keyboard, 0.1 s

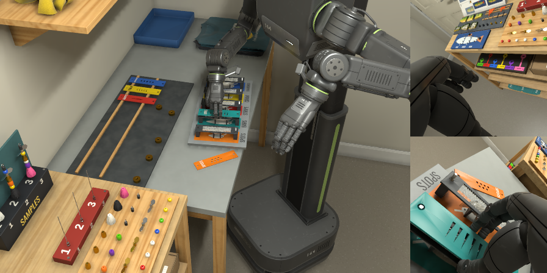R 29 1079 1331, 1 100 -2, -13 -2 -99, 34, tips 13 15 105, 20 61 106, 6 61 106, -9 35 47, -18 36 43. L 192 757 829, 0 100 0, 77 0 64, 81, tips 13 10 103, 18 -89 104, 3 -90 105, -11 -90 102, -24 -88 86. Base. Camera 1963, -1 67 74, 100 2 0

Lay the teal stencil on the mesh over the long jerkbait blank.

R> f2 x14
